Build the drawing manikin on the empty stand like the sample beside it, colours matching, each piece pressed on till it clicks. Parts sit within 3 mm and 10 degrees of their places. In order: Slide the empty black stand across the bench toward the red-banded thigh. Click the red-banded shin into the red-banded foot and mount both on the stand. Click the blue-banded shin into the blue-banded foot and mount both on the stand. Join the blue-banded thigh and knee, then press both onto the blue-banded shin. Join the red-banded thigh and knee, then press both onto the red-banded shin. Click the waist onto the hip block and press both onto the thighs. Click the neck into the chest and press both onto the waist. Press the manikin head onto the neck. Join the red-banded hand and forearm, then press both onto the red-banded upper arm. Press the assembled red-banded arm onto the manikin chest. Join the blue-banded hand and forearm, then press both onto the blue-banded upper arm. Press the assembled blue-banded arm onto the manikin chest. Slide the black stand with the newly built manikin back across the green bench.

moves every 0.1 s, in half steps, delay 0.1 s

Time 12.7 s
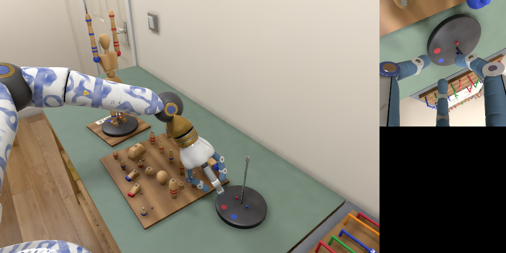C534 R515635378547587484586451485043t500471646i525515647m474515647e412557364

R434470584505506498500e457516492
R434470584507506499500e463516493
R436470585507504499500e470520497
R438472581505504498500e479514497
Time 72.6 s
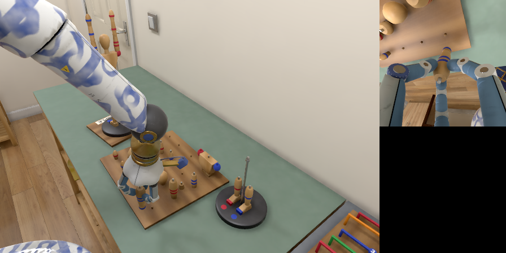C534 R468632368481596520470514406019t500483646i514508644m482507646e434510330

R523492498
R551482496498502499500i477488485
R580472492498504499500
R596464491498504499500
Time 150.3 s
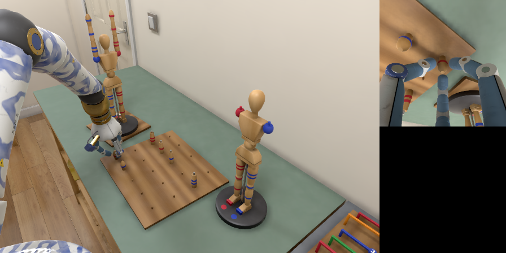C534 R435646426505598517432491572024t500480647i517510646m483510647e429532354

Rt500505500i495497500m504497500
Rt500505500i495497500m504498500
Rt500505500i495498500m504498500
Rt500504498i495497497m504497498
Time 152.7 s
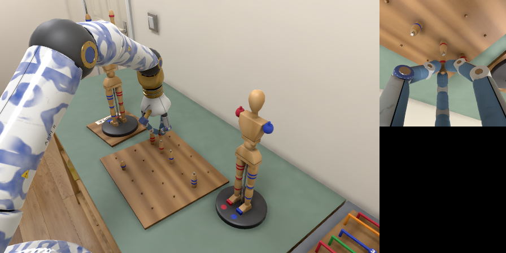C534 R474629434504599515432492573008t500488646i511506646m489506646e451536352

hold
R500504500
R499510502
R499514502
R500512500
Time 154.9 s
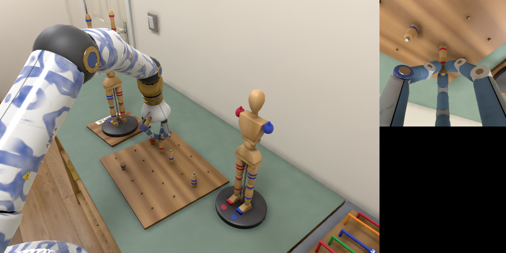C534 R474635434505599516432492573008t500489645i510506645m489507645e451538354

R500496500
R500486500
R500480500
R500480500t500517491i478487485m522488486
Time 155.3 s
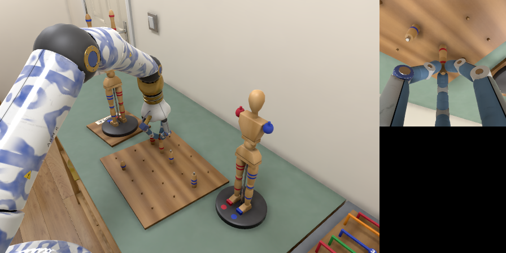C534 R474634434504599515432492573008t500489645i510506646m489506645e451538353

R500486500t500513493i482490489m517490490
hold
Rm518490489
Rt500514493i482489488
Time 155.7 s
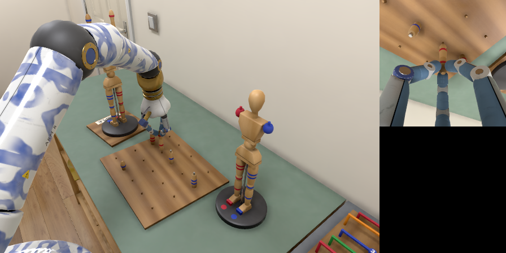C534 R474631434504599515432492573009t500489646i510507646m489506646e451536353

hold
R499496502
R491480513
R480462528
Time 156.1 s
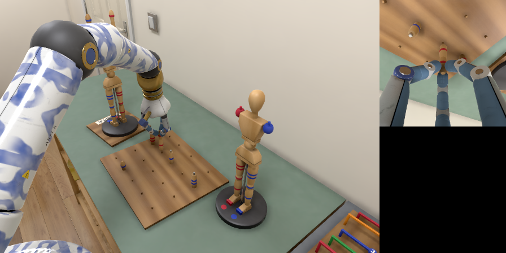C534 R474631434504599515432492573009t500489646i511506646m489506646e451536353

R468444542
R463436549497500501500
R467448549
R475470541t500516491i480488486m520489487
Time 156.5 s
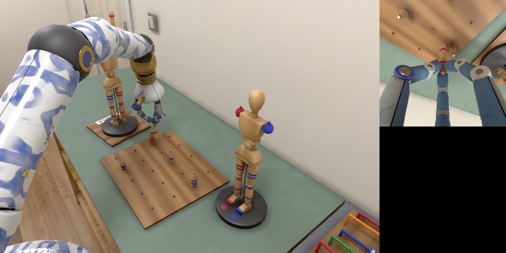C534 R468620442504599514432493573009t500489646i511506646m489506646e448540356

R486488524t500518490i477486484m522487485
R496496509t500517490i479487485m521488486
Rt500514492i482489488m518490489
R500500500
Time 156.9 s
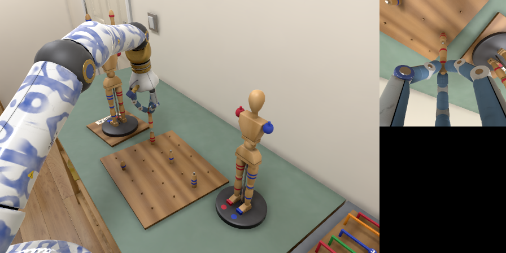C534 R464616447504599513432493573008t500489646i510506646m489506646e446546360

hold
hold
R501502498
R501506498
R502512496
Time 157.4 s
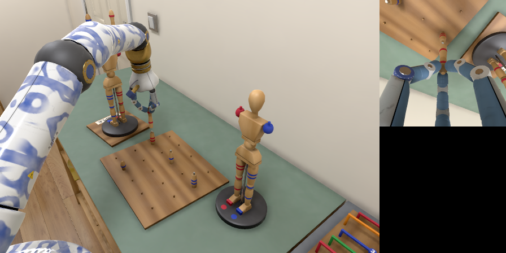C534 R464616447504599513432493573008t500489646i510506646m489506646e446546359

R501514498
R501514498
R500510500
R500506500
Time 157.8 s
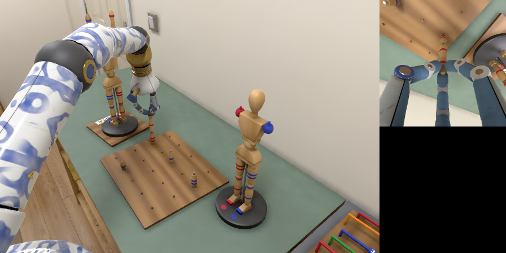C534 R465619447504599513432493573008t500489646i510506646m489506646e446546359

R500504500
R500506500
R500506500
R500506500
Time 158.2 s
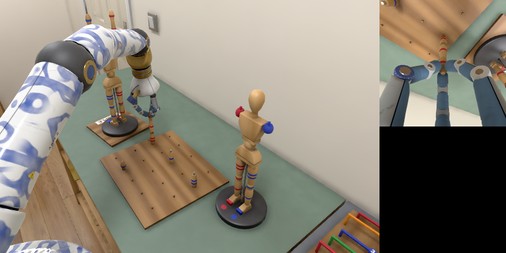C534 R465620447504599513432493573008t500489646i510506646m489506646e446546360

hold
hold
hold
R501510498
R501522498
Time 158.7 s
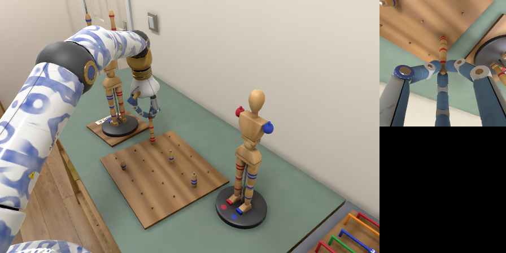C534 R465621447504599513432493573008t500489646i510506646m489506646e446547360

R501526498
R500528500t500516491i480488486m520489487
R500528500t500517490i478486484m523487484
R500526500t500519489i476485482m525486482
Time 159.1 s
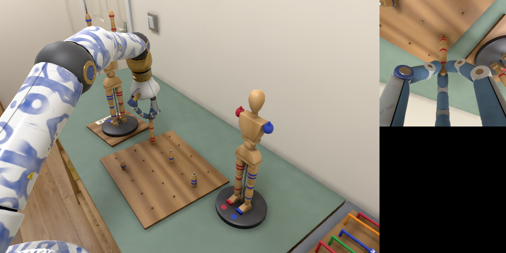C534 R465622447504599515432492573008t500489645i510507645m488507646e447546360

R500514500
R499502502
R501500503
hold
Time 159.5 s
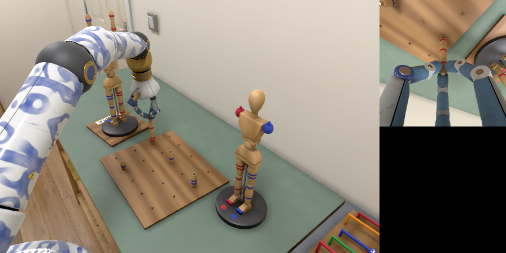C534 R464622447504599514432493573008t500489645i510507645m489507645e446546360

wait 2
Rt500514492i481488488m519489488
Rt500505498i493496497m507496497
Rt500499500i501500500m499500500
Rt500499500i501500500m499501500
Rt500498499i501501499m499501499
Rt500498499i502501499m499501499
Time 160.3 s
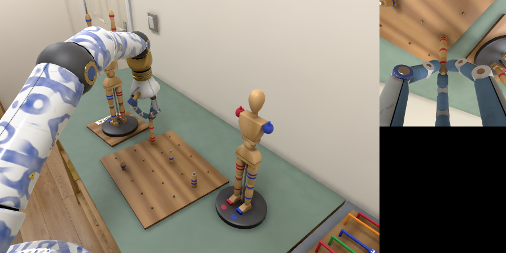C534 R465622447504599514432493573012t500487646i512508646m487508646e447547360

Rt500494500i505503500m495503500
Rt500489501i509505501m491505501
Rt500491501i508504501m493504501
Ri505502501m496502501
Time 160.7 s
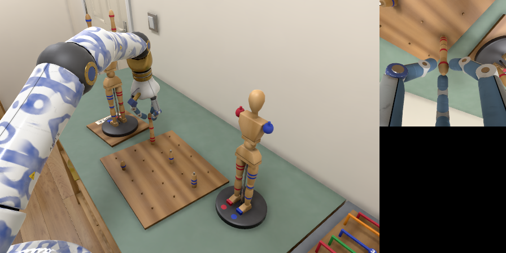C534 R465622447504599513432493573027t500479646i518511646m481511646e447547360

R498500499
R498508499
R500516500
R500524500503506499500
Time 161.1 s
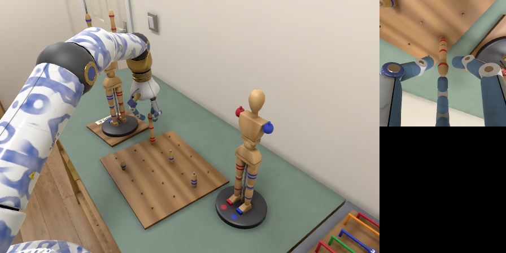C534 R464624447504599513432493573033t500476646i521512647m479512647e446547360

R500530500505514498500e487496503
R498532499505518498500
R497530501504516497500
R499522502503510499500
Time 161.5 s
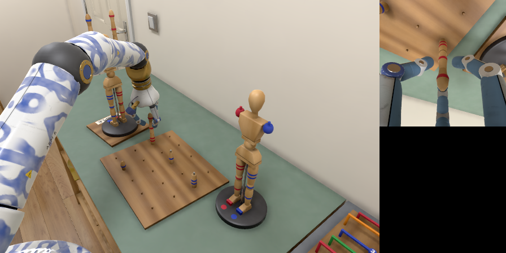C534 R464630447506599516439491579033t500476646i521512647m479512647e445547360

R500514500
hold
hold
hold
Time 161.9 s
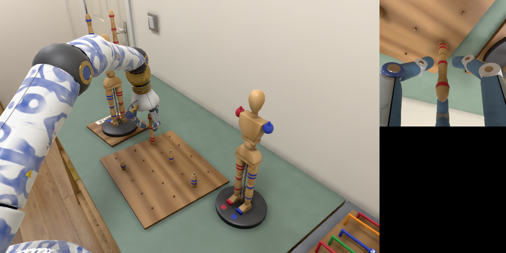C534 R464632447507598516441491580033t500476646i521512647m479512647e444548361

Rt500504501i495497500m505498500
R500500500
Rt500504500m505497500
Rt500506500i495497500m505497500
Rt500506500i495497500m505497500
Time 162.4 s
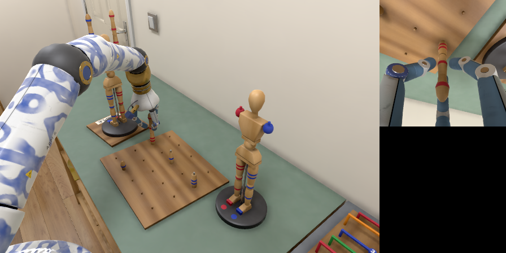C534 R464632447507598516441491580023t500480647i517510647m483510647e444548361

Rt500505500i495497500m505497500
Rt500506500i495497500m505497500
Rt500506500i495497500m505497500
Rt500504498i495497497m505497497
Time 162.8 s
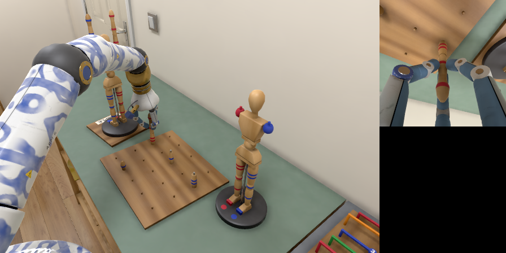C534 R464632447507598516441491580012t500486647i512507648m488507648e444548361

Rt500511493i484491489m515491489
Rt500518488i476486481m524486481
Rt500521487i474485480m526485480
R500498500t500520488i476485481m525486481
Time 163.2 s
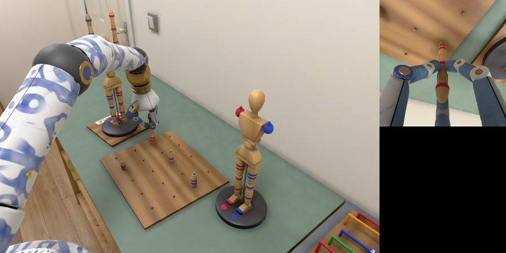C534 R464633447507598516441491580008t500488646i510507646m489506646e444548361

R500494500i476485482
R500490500
R500484500m526487482
R500482500
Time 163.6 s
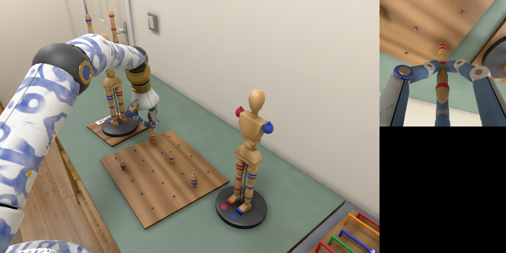C534 R464631447507598516441491580008t500488646i510507646m489506646e444547361

R500484500
hold
hold
hold
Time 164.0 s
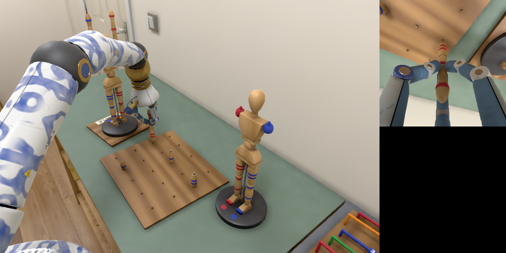C534 R464629447507598516441491580008t500488646i510507646m489506646e444546360

R512484486498502499500
R528464471498504499500i477484482
R544444455500506500500
R555434447500508500500
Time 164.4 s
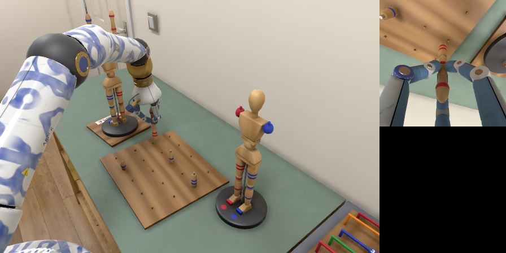C534 R467626445507599515442492581008t500488646i510507646m489506646e445543358

R560426441499510502500
R561426439497510501500
R561426439497512501500
R560426441498512499500
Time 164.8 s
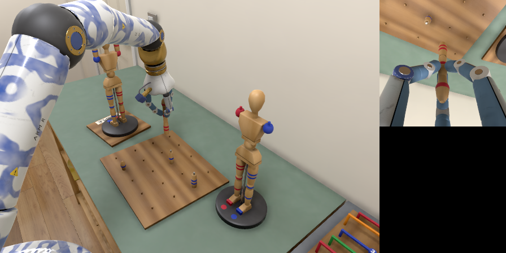C534 R480609431508599515448491585008t500488646i510507646m489506646e449530348

R561424439497512501500
R559426438497512501500
R560426441499514502500
R560426441499514502500i477484482m526488482
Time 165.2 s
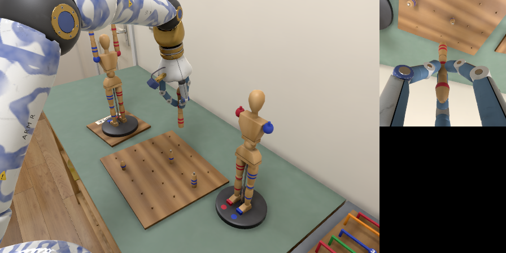C534 R493594419509599513456492589008t500488646i510507646m489506646e452521339

R560426441497512501500
R560426441498512499500
R560426441498514499500
R559426438497512501500
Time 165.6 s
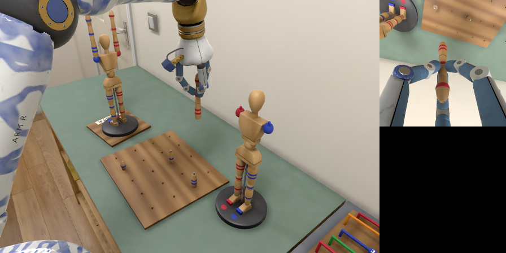C534 R506578406510599512465492593008t500488646i510506646m489506646e455516331

R559428438499512502500
R560428441500510500500
R560428441498510499500
R560432442497510501500
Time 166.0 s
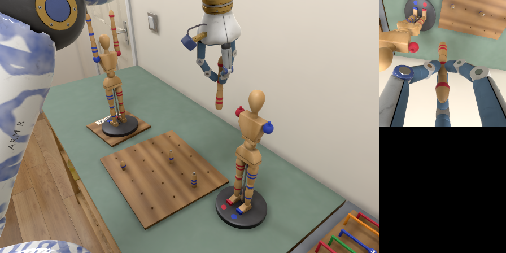C534 R518563393510599511472492596008t500488646i510506646m489506646e459514326

R550446453
R537462465500504500500
R520482481
R507494495
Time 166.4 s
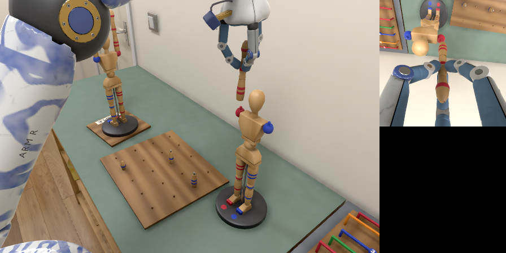C534 R528552384510599510477492597008t500488646i510506646m489506646e466517325

hold
hold
hold
Ri477483482m526489482
R500504500
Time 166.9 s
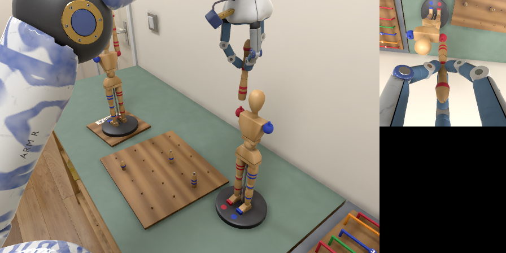C534 R528552384510599510477492597008t500488646i510506646m489506646e467518325

R499514497
R499520497
R500518500
R502512501
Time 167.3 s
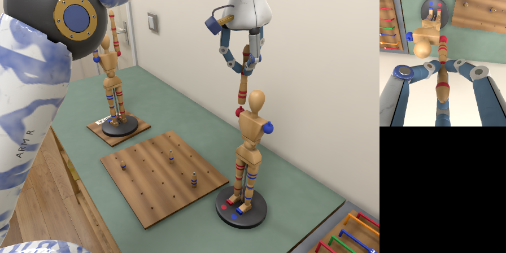C534 R528555384510599510477492597008t500488646i510506646m490506646e466516324

R500506500
hold
hold
hold
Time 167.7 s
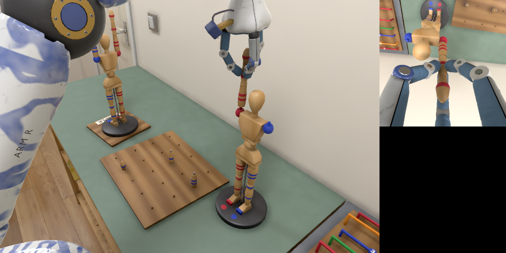C534 R528556384510599510477492597008t500488646i510506646m490506646e465516323

R500502500
R500504500
R500504500
R500506500
R500506500
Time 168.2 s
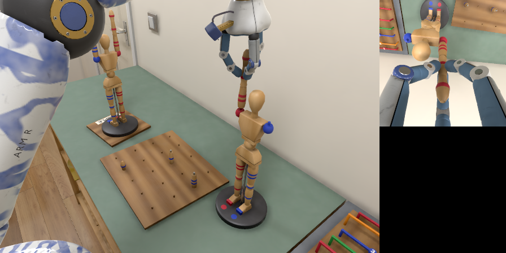C534 R528557384510599510477492597008t500488646i510506646m490506646e465516323

R500504500
R500502500
hold
hold
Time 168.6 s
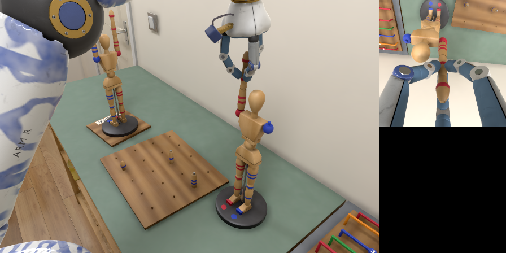C534 R528558384510599510477492597008t500488646i510506646m490506646e465516323

R500512500
R499522497
R499524497
R503528499e493500505
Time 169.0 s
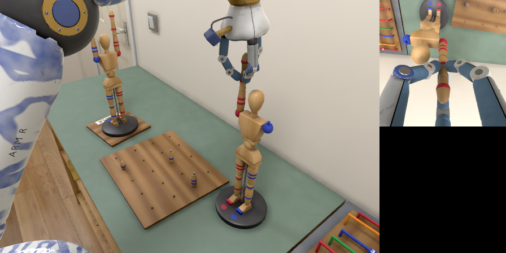C534 R528559384511599511477492597008t500489645i510507646m490507646e464515322

Ri476485482m525485482
hold
hold
R504512500
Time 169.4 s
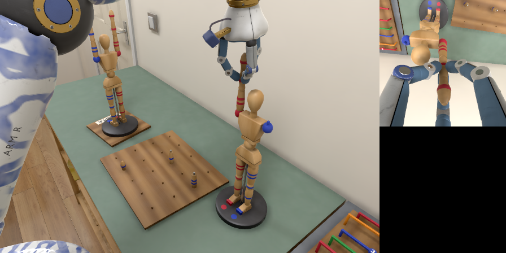C534 R528560384511599511476492597008t500489645i510508645m489507646e463515323

R504500500
R506496501
R503494499
hold
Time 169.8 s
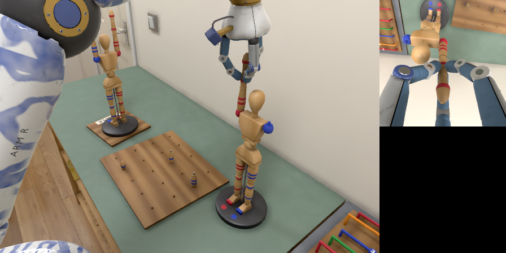C534 R528559384510599510477492597008t500489645i510507646m489507646e464516323

R500496500
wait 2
Rt500510495i487492492m513492492
Rt500501500i499500500m501500500
Rt500499500i501500500m499500500
Rt500499500i501501500m499501500
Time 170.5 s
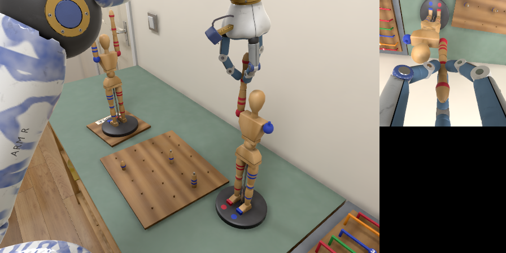C534 R528559384510599510477492597011t500487646i511507646m488507647e464516324

Rt500498499i501501499m499501499
Rt500498499i502501499m498501499
Rt500491500i508504500m492504500
Rt500489501i510505501m490506501
hold
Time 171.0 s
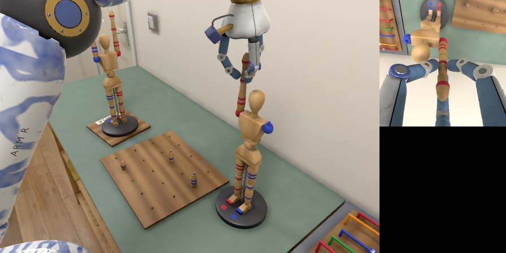C534 R528559384510599510477492597018t500483646i514509646m485509646e464516324

Rt500495500i505503500m495503500
Rt500498500i503501500
hold
R493500501
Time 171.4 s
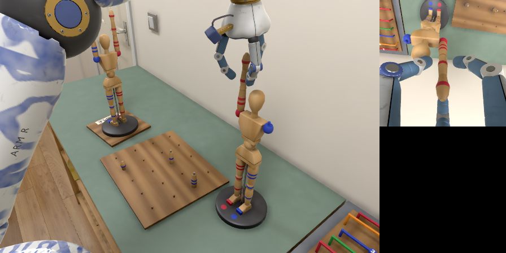C534 R528559384510599510477492597037t500474646i523513646m477514647e464516324

R481500506
R466500510
R453500515
R451506514
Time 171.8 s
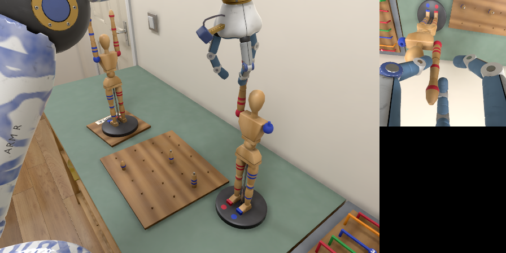C534 R523559385510599510477492597037t500473647i523513646m477514646e462514323

R455522514
R454542516499500502500
R443560521
R432572525
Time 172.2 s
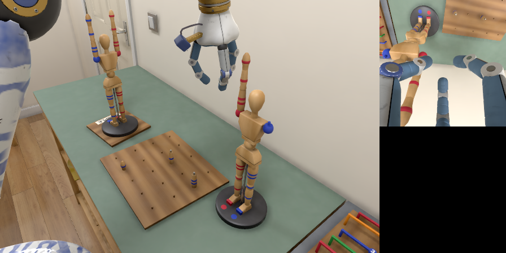C534 R513565389510599510477493597038t500473647i523513646m477514646e455510321

R427574526
R427574526499500502500
R428574525
R430576526497500501500
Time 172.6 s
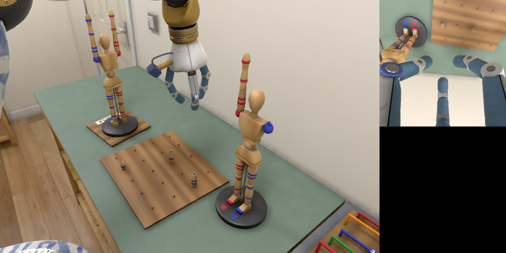C534 R498581394510599509477493597038t500473647i523513646m477514646e449508321

R428576525
R427576526499500502500
R430574526
R430576526499500502500
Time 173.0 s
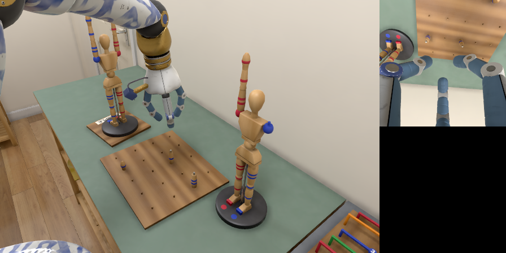C534 R483597400509599508477494597038t500473647i523513646m477514646e445509324

R427576526
R427576526499500502500
R428576525
R430576526499500502500
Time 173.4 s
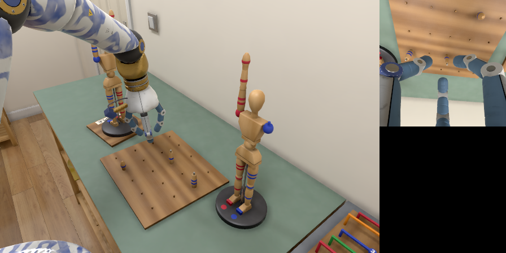C534 R468613405508599507478495597038t500473647i523513646m477514646e442512331

R430574526
R430574526501498503500e472532544
R430574526501498503500
R438566523
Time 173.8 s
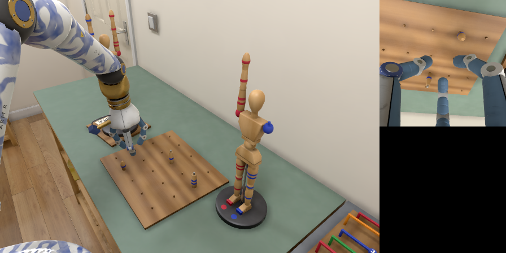C534 R453629410507600506477496597038t500473647i523513646m477514646e437519340

R451550518
R469532509
hold
R497502501
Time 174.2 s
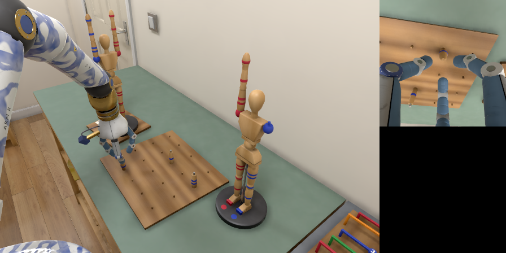C534 R444638413507600506477496597038t500473647i523513646m477514646e432525347

hold
hold
R500506500t500505500i496498500m504497500
R501512498
R503520499t500505500i496498500
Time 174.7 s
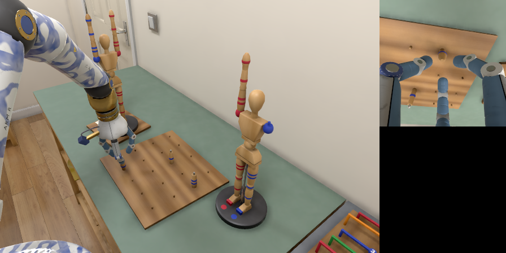C534 R444639413506600506477495597036t500474647i523513646m477513646e432525347

R502524501t500502499i497498499m503498499
R500526500t500509497i489493495m511494495
R500522500t500502499i497498499m503499499
R500516500t500507498i492495497m508495497
